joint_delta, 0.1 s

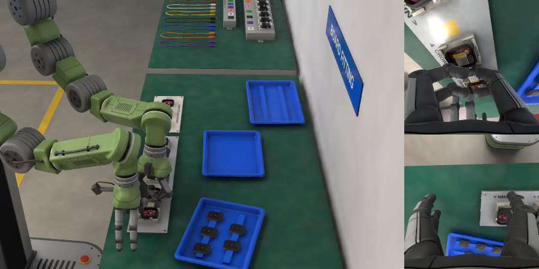R joints 13 -20 68 64 121 143 15, 463 -300 848, 1 -5 -100, -8 100 -5, 126, tips 18 -74 147, 18 74 147, -18 75 146, -18 -74 147. L joints -36 24 29 51 150 122 -21, 495 -166 827, -6 -21 -98, 96 -28 0, 0, tips 0 0 147, 18 -11 108, -18 -11 108, -18 12 108. Torso joints 678. Base. Camera 776 -1388 1883, -9 83 -55, 99 11 0

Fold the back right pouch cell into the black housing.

R498501497500500497503500t500500500i500500500m500499500r500500500 L497503507499493513497500t500500500i500500500m500500500r500500500 B500500500
